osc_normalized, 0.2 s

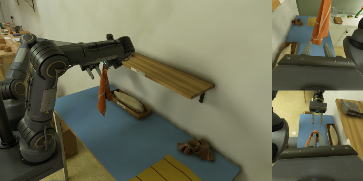R 458 -118 404, 13 76 -64, 98 -1 20, 7. L 478 32 283, -7 -88 -47, -100 8 -1, 42. Base. Camera -74 -911 784, 60 64 -48, 75 -66 6

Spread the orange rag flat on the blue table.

[0.000, 0.000, 0.000, 0.000, 0.000, 0.000, 0.90, 0.014, -0.104, 0.022, -0.011, 0.007, -0.034, 0.29, 0.000, 0.000, 0.000]
